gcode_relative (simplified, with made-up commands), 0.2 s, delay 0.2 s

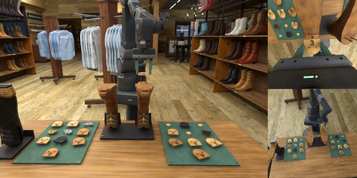R 382 209 1033, 0 0 -100, 28 -96 0, 56. Base. Camera 1266 435 1209, -92 -29 -28, -30 95 -1

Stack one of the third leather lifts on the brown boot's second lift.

G91 G1 X0.4 Y0.4 Z-8.0 A0.0 B0.0 C0.0 S45.7
